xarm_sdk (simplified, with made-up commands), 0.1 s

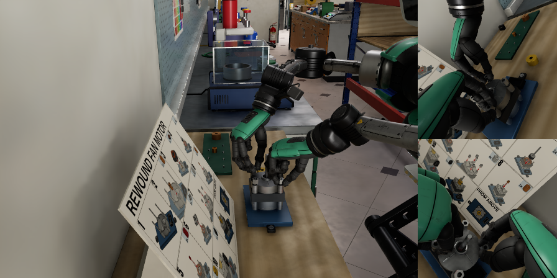R 493 -29 954, -14 15 -98, 92 40 -7, 3, tips 14 37 124, 24 53 125, 7 57 126, -9 40 59, -21 40 54. L 433 32 952, 16 -14 -98, -78 59 -21, 2, tips 15 -38 124, 24 -55 125, 6 -56 126, -10 -41 58, -21 -40 53. Base. Camera 573 762 1363, 3 -92 -39, -100 -2 -3
right.set_servo_cartesian([492.8, -29.3, 954.3, -175.7, -10.9, 112.6])
right.set_gripper_position(27)
right.move_thumb(14.0, 37.3, 124.2)
right.move_index(24.0, 53.3, 124.9)
right.move_middle(6.8, 57.3, 126.1)
right.move_ring(-9.5, 40.3, 59.3)
right.move_little(-21.2, 40.0, 53.7)
left.set_servo_cartesian([433.0, 31.5, 952.0, -167.8, -1.0, -127.4])
left.set_gripper_position(18)
left.move_thumb(15.3, -38.3, 123.7)
left.move_index(24.3, -55.2, 125.4)
left.move_middle(6.4, -55.5, 125.5)
left.move_ring(-9.7, -40.7, 58.1)
left.move_little(-21.2, -39.9, 52.6)
base.move(0.0, 0.0, 0.0)

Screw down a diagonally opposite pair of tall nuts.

right.set_servo_cartesian([492.0, -29.1, 953.9, -172.3, -8.9, 93.5])
right.set_gripper_position(0)
right.move_thumb(17.0, 52.3, 118.3)
right.move_index(22.6, 48.1, 122.6)
right.move_middle(5.8, 47.0, 121.8)
right.move_ring(-9.5, 41.2, 57.1)
right.move_little(-21.1, 40.6, 52.4)
left.set_servo_cartesian([432.1, 31.4, 951.6, -167.9, 2.2, -145.4])
left.set_gripper_position(0)
left.move_thumb(15.7, -51.7, 119.0)
left.move_index(22.1, -46.6, 122.2)
left.move_middle(6.0, -48.2, 121.9)
left.move_ring(-9.8, -41.1, 56.6)
left.move_little(-20.8, -39.9, 51.9)
base.move(-0.1, -0.1, 0.0)
